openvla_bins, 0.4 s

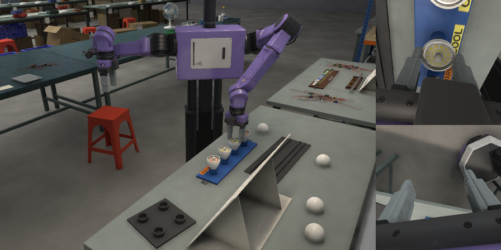R -341 -170 1383, 1 90 43, 16 -42 89, 75. L 215 58 1438, 1 90 43, -78 -26 56, 49. Base. Camera 770, -1 -90 -43

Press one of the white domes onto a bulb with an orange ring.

128 128 128 128 128 128 203 150 107 113 128 128 128 132 128 128 128
